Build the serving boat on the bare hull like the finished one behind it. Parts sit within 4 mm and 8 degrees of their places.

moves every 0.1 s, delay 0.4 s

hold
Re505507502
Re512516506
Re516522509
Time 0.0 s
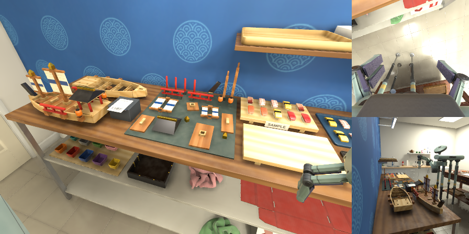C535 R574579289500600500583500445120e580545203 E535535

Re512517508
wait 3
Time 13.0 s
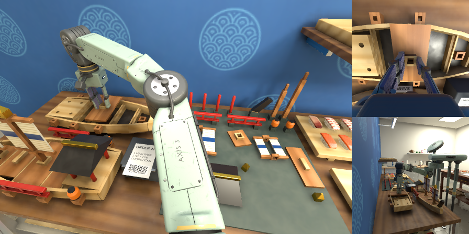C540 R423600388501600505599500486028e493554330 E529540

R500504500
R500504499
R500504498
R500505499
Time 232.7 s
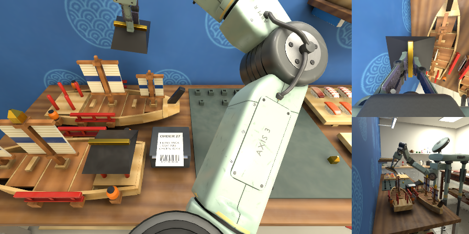C546 R457540384484588544498544410011e530534320 E500546

R440510490488500496500
R444517489489500496500
R451526488490499496500
R457535488491499497500
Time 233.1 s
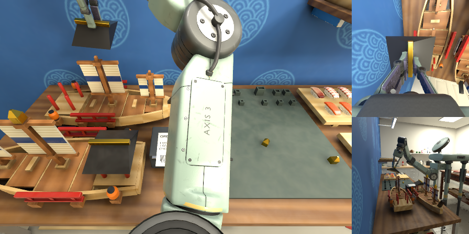C546 R431538381490596528500528404011e496529323 E500546

R465543490493500497500
R472549491493500498500
R480549493495500499500
R489542495497500499500
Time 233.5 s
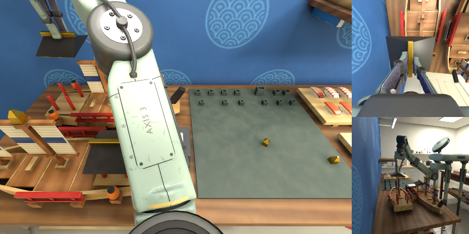C545 R408548376497599510502511401011e468534320 E500546

R495531497
R498521498
R500510499
R500502500
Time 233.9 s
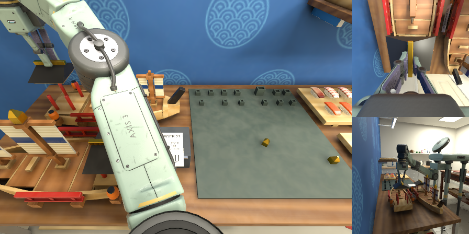C546 R397568372500600502502502400011e466544324 E500546

hold
hold
hold
R500500501499501500500
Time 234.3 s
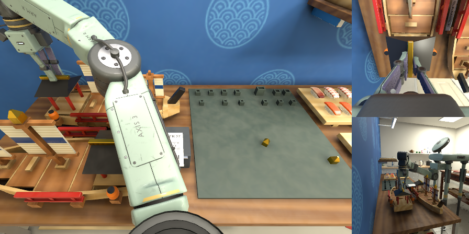C546 R396576371500600501502501400011e468547327 E500546

R500502501
R500504501
R500504500
R500505500
R500506500
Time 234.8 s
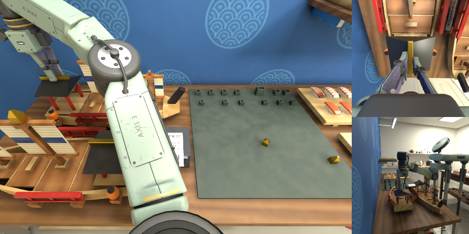C546 R396576372500600500501500400011e467547326 E500546

R501505500
R500503500
hold
hold
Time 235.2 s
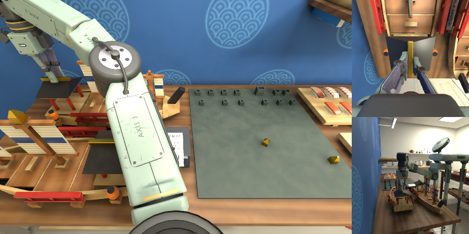C545 R396579372501600500502500400011e468548327 E500546

R500500500
hold
hold
hold
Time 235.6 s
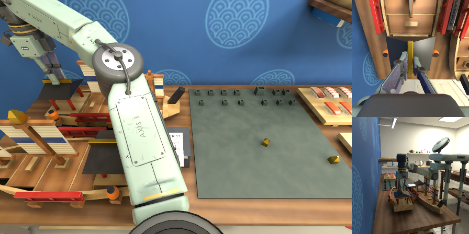C546 R396580372500600500501500400011e469549328 E500546

hold
R500501500
hold
hold
R500501500500500500511
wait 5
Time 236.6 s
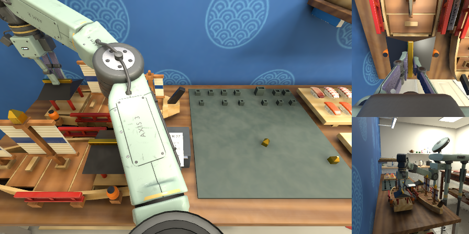C545 R396580372500600501501501400015e469549328 E500546

R500496500
R500489500
R501484497500500500511
R504481494
R511482486
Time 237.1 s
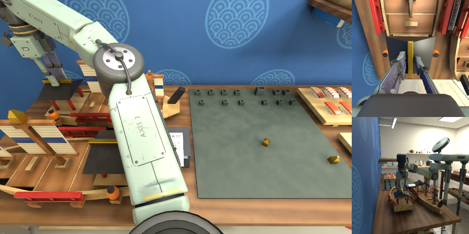C546 R396580372500600500501500400023e469548328 E500546

R519488476
R529496468
R539503463
R547507464499499500500
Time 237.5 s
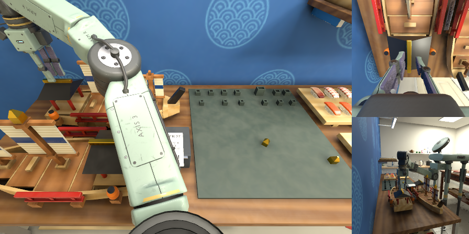C546 R397573370500600500501500400033e471545327 E500546

R552508468499496500500
R555508474499494499500
R557508479500493498500
R559507484501492496500e557492484
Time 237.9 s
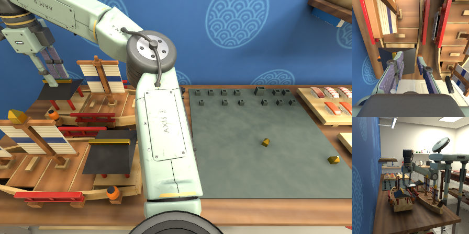C546 R411572356500600502502502400034e495544332 E500546

R560507487502492495500e556491479
R561507489503491495500e553502480
R561508492502490495500e552501475
R563508494502490495500e554497467
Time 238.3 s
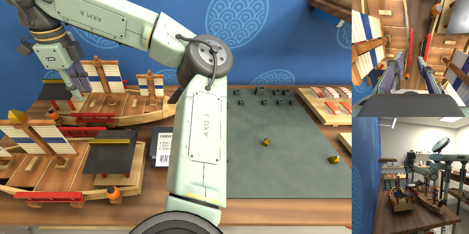C546 R435575346501600503511503401034e521544329 E500546

R562507494502490495500e550502466
R562508495502489495500e548501460
R561509497501489496500e545504458
R561510496499490497500e542504453
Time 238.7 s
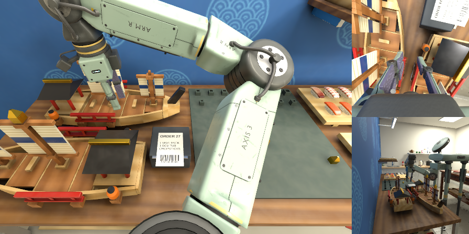C546 R461578342507599509525507403034e545544318 E500546

R560511496498490498500e538504449
R561512496499490498500e535506446
R560513497499490498500e529503444
R559514496498490498500e524508448
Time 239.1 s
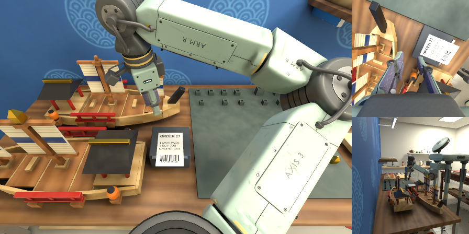C545 R488582340510599514540508409034e566546300 E500546

R559513496499490498500e518507449
R559513496499490498500e515510451
R560514494499490498500e512516457
R560514494499490498500e508510455
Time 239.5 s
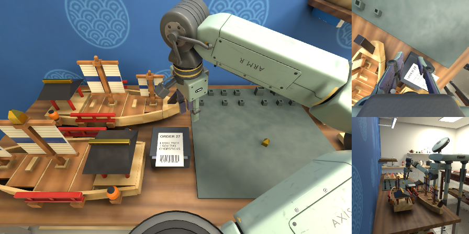C545 R515588339511599513554505416034e580549276 E500546

R559514494499491498500e505508459
R557515493499492498500e505516467
R555518493499492498500e505522472
R547521494499494499500e503520478
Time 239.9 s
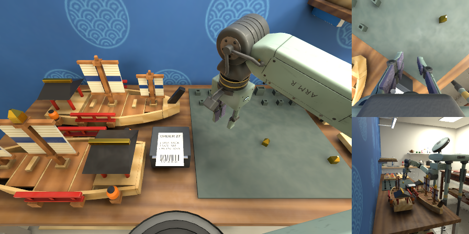C546 R541594337510599513566503425034e586554255 E500546

R531520497500496499500
R518518499
R509515501500499499500
R503510502
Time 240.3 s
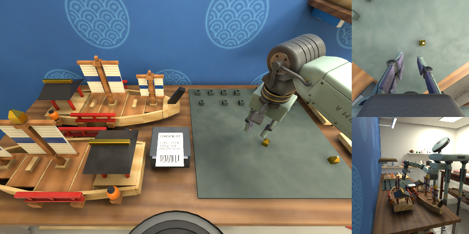C546 R566601335510599513575501434034e588562242 E500546

hold
hold
hold
hold
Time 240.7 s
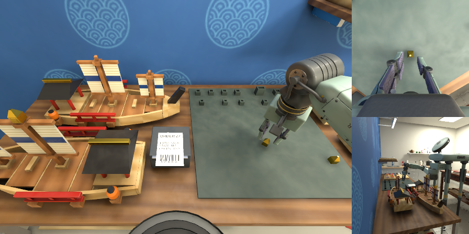C545 R573608334511599513577500436034e588566240 E500546

R500500500
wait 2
R501504501
R502509502500501500500
R502514502
R502515502
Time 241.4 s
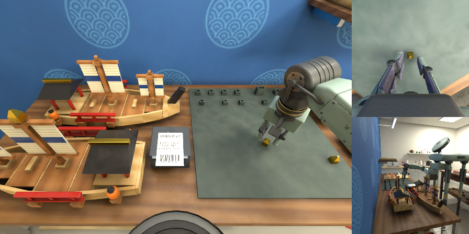C545 R573609335511598513577500436034e588566240 E500546

R501512502
R500507501
R500503500
hold
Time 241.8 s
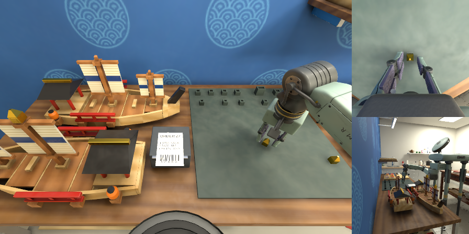C546 R574613335511599513576500435034e589569241 E500546

hold
R500500500500500500474
hold
hold
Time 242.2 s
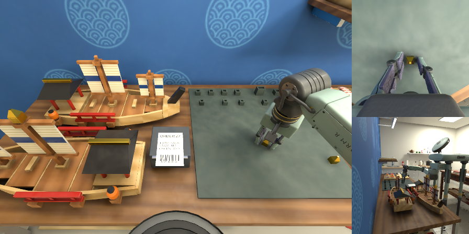C545 R574616336511598513576500435034e589569241 E500546

hold
hold
hold
hold
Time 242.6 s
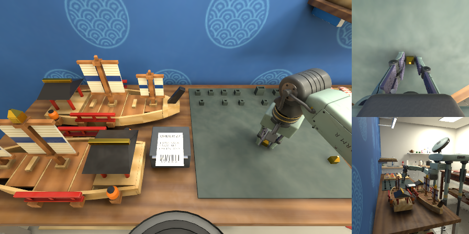C546 R574616336511598513576500435019e589570241 E500546

hold
R500493500
R498484501
R493476504
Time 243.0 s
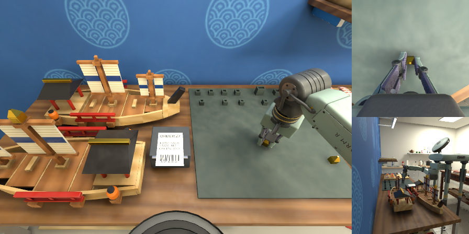C546 R574616336511598513576500435017e589569241 E500546

R487471508500499500500
R474469515500496500500
R461469521499493500500
R452472524499491501500
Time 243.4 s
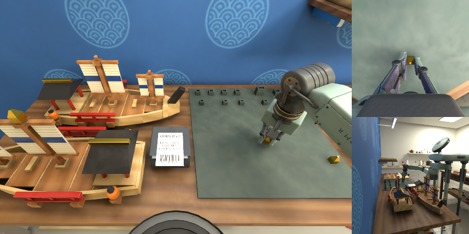C545 R573610336511598513576500435017e588566242 E500546

R447474524500489502500
R446476522501488502500
R444475520501487502500
R444475519501487503500
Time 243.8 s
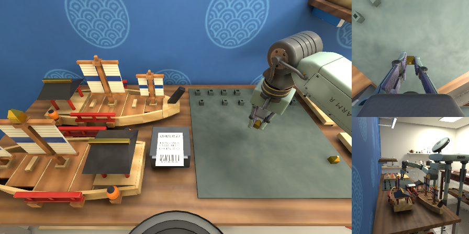C546 R557596344510599513582500443017e587557256 E500546

R444474518501487502500
R444475518501486502500
R444474518502486501500
R444475518501486500500
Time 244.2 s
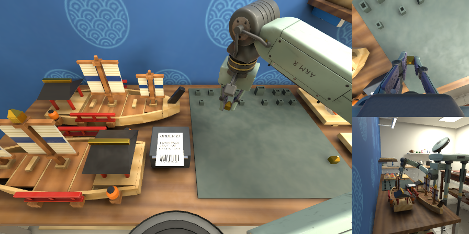C546 R533586353504599516591503459017e581550273 E500546

R445474519501487500500
R444473520501488499500
R447473520501489498500
R452478519501491498500
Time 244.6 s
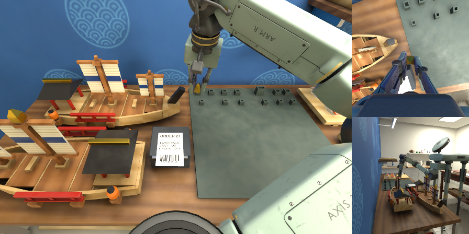C545 R508574360500599517598504479017e570543291 E500546

R458485517501492499500
R471497512501494499500
R483505507
R493510503500499500500
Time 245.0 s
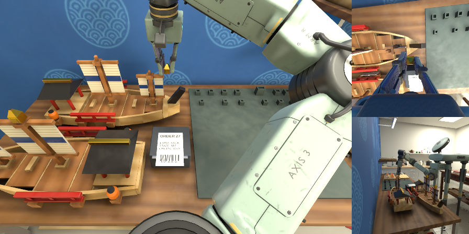C545 R485563368499599517600501495017e552535307 E500546

R498511501
hold
R500502500
hold
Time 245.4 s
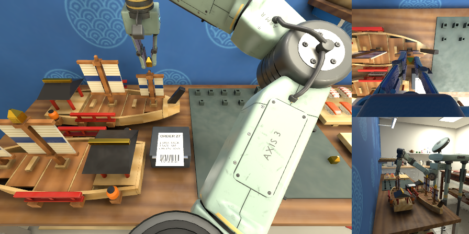C545 R476564372500598517600500501017e545534312 E500546

hold
hold
R500501500
R499502500501500500500
R499504500
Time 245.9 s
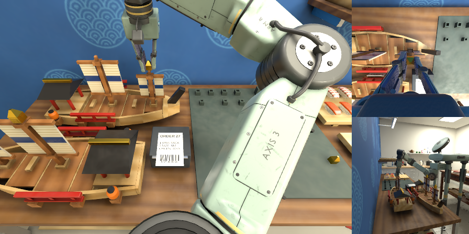C546 R476566372499598517600500501017e546535312 E500546

R500505500
R500508500
R500510500
R500509500
R500506500
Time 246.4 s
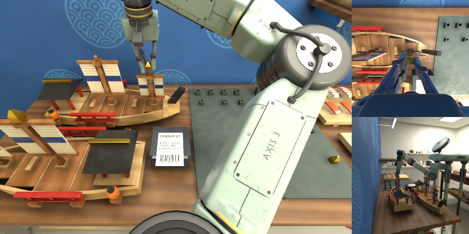C545 R475567372499598518600500501017e546536312 E500546

R500503500
hold
hold
R500501500500500500512
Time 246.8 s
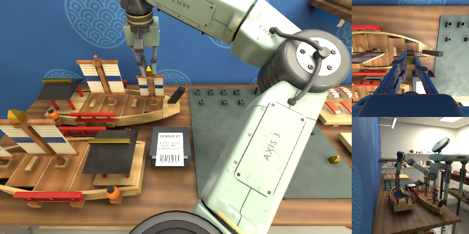C546 R475571372499598518600500501017e547537313 E500546

hold
hold
hold
R500500500
hold
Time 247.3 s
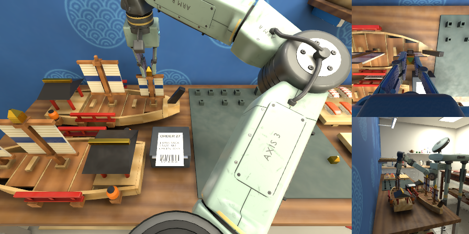C546 R475571372499598518600500501021e547537312 E500546

R500496499
R500490498e497492497
R500482497500500500504
R501475495
R506476493
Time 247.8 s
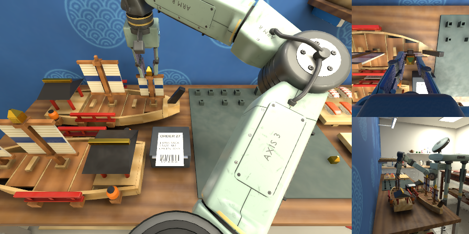C546 R475571372499598518600500501029e547537312 E500546

R514482490499501501500
R527493488498504502500
R540504484498508502500
R549512482498512503500
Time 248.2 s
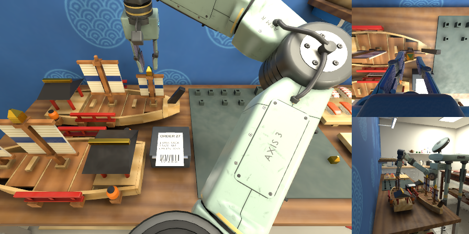C546 R476562370499598518600500501029e546533310 E500546

R553516481498514504500
R555518481497515504500
R554518481497515504500e533516461
R555517481497516504500
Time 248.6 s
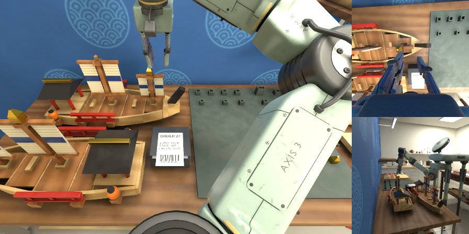C546 R489561364498599517600503493033e559535301 E500546

R556516480497517504500
R555515480496518503500
R555515481496518503500
R554514482496517504500
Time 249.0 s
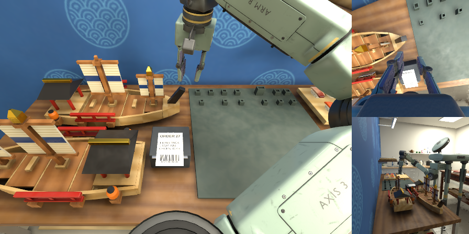C546 R513568356495599514595509470033e574543284 E500546

R554515481496518504500e508500458
R554516481496518503500e504493458
R554515481496518502500e504501465
R555516482496518503500e504509473
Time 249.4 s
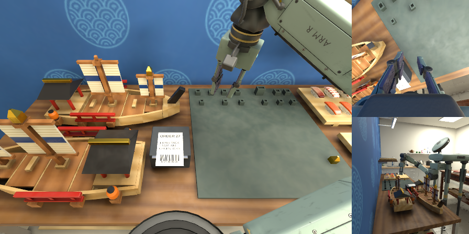C546 R538575348492599511583512446033e583551267 E500546

R555516482496519503500
R555516481496518503500
R554516482495517502500e498496481
R554517482495517502500e497492485
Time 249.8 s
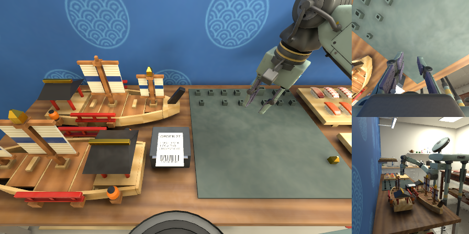C545 R561582341489599507565513425033e585552251 E500546

R555516482496517502500e499498490
R556516482496517502500
R556516482496516501500
R552517483496514500500
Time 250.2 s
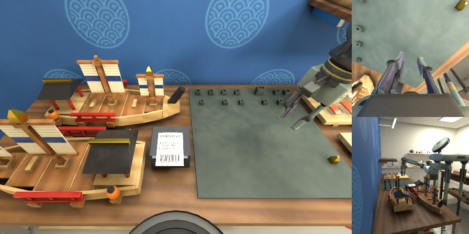C546 R586589333486599504541509409033e585553243 E500546

R549520484496513500500
R538521488497511500500
R522521493498507500500
R510518498499504500500
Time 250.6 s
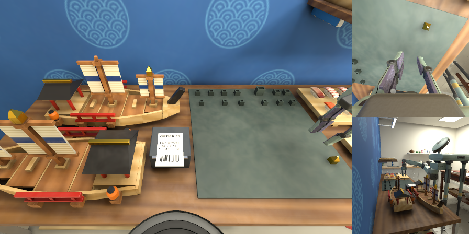C546 R610596325483599502518505402033e586556243 E500546

R503515500499503499500
R500510500499502499500
hold
hold
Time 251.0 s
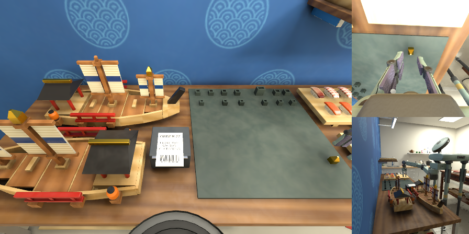C545 R624605321482598500503501400033e588560245 E500546

hold
hold
hold
R499505501
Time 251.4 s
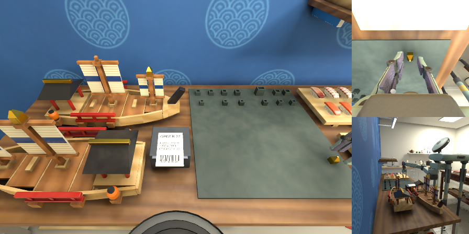C546 R624609320483598500501500400033e588561245 E500546

R499510501
R498514500
R497515500
R498512500
R499508500
hold
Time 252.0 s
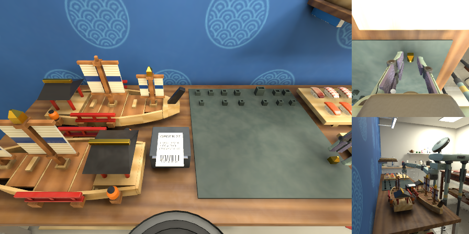C546 R624612321483598500501500400033e588563244 E500546

hold
R500500500500500500475
hold
hold
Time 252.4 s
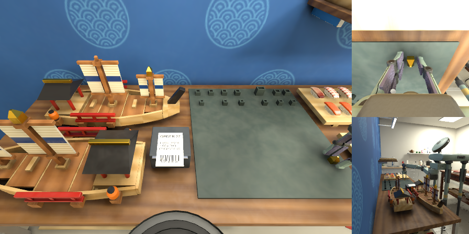C546 R623616321482598500501500400033e588565243 E500546

hold
hold
hold
hold
